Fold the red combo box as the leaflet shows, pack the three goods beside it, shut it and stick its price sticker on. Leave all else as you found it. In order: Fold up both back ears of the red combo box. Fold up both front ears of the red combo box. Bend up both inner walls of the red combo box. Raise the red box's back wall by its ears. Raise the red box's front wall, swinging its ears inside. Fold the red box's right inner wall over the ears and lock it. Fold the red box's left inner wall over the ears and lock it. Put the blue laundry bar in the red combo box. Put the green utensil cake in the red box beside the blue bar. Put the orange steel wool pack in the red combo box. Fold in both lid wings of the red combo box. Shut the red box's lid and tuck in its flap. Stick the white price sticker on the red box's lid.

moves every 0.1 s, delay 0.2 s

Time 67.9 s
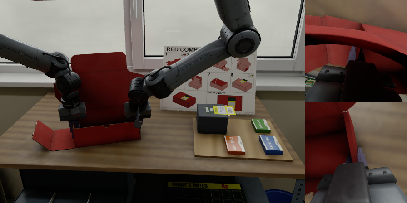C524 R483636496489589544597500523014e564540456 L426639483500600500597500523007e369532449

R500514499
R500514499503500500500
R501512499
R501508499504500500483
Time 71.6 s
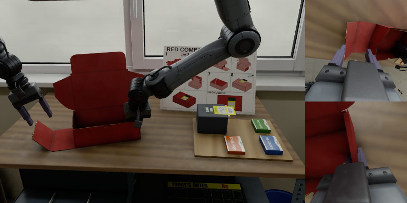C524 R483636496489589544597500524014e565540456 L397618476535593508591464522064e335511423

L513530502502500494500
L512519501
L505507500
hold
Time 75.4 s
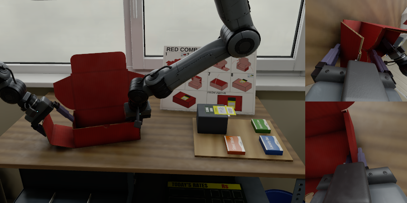C524 R483636496489589544597500523014e564540456 L417627480564575515573434517094e343523422

L513480501503500487500
L514485502503500487500
L515489502502500488500
L514492502502500490500
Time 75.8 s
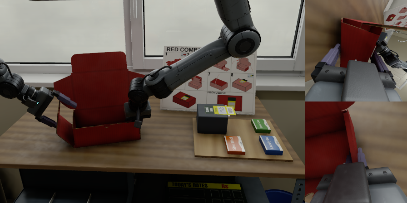C524 R483636496489589544597501524014e565540456 L422615482576562518560421514094e341520420

L512495502501500493484
L508499501
L506502500500500499468
L502506499
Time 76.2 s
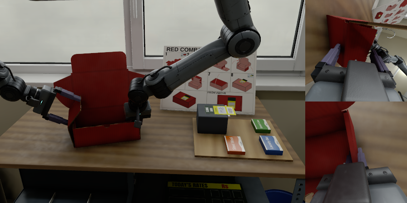C524 R483636496489589544597500523014e565540456 L429611483585549520548413512094e343523420

L498510498500500501460
L496511498500500503462
L497511498499500505469
L499511499499500508500
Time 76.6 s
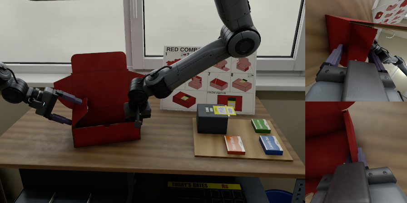C524 R483636496489589544597500523014e565540456 L429614483584550520548413512073e344525421

L501510499499499510500
L501509499500497511500
L500508499501496511500
L501507498502495513500
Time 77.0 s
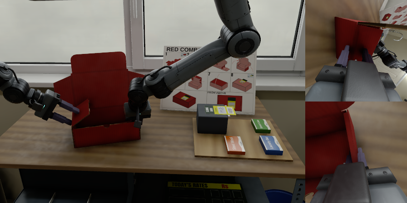C524 R483636496489589544597500523014e565540456 L428619483578560520558420514043e345525421

L501506498503494515497
L501505498503494517500e501501498
L501506499503494517496e503503501
L501506499504494517500
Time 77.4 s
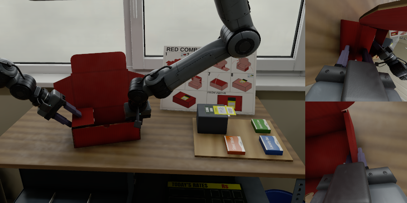C524 R483636496489589544597500523014e565540456 L428621483563573527572432517043e344525419

L502506499505495517495
L501508499505496517496
L502509499504497516495
L501510499504497516500
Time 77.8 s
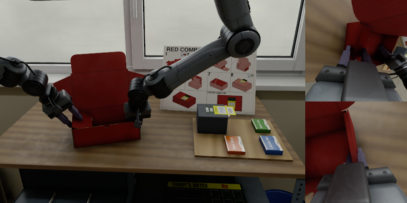C524 R483636496489589544597500523014e565540456 L428623483538585536586453520035e346527419

L499510499505497517490
L499510498505498517491
L497509498504499517487e518510515
L499509498503499515500
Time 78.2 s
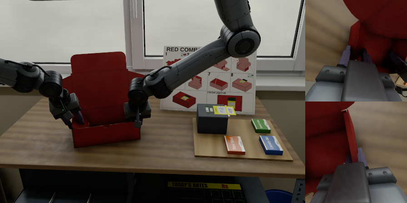C524 R483636496489589544597500523014e564540456 L428626483513589543594475522036e352533420

L498512498502499513500
L496515497501500509500
L494517497500501504494
L495518497500500501497
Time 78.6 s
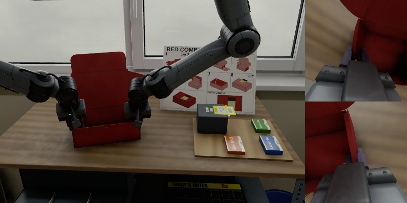C524 R483636496489589544597500523014e564540456 L427629483491588547597497524027e360536427

L496517497500500501477
L496513498
L496510498
hold
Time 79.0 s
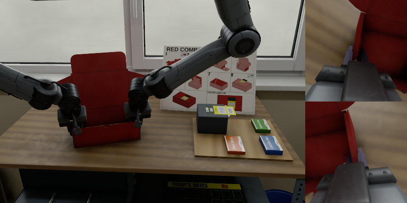C524 R483636496489589544597500523014e564540456 L427634483489587548597499523023e362538428

L499509499
L499509499
hold
hold
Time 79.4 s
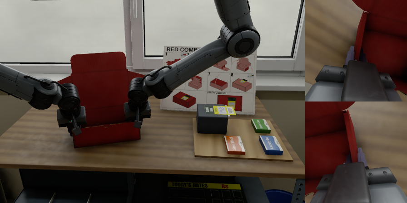C524 R483636496489589545597500523014e564540456 L426634483489588546597500524015e362538427

hold
hold
hold
hold
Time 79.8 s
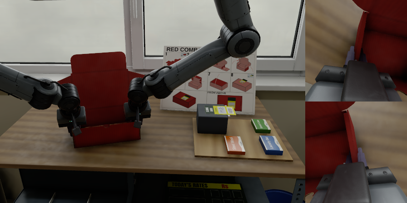C524 R483636496489589545597500523014e565540456 L426634483489588546597500524014e362538427

hold
hold
hold
hold
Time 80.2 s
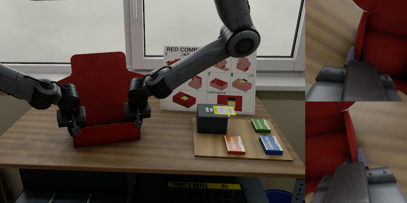C524 R483636496489589545597500523014e565540456 L426635483489588546597500524013e362538427

hold
hold
hold
hold
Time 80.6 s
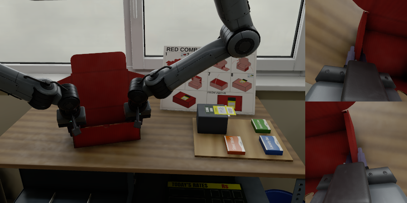C524 R483636496489589545597500523014e565540456 L426635483489588546597500524013e362538427

hold
hold
hold
L500511499
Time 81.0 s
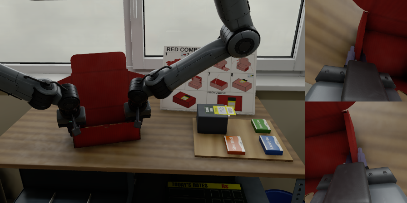C524 R483636496489589545597500523014e565540456 L426635483489588546597500524013e362538427

L500513499
L500515499
L500516499501500500510
L500516499501500500504
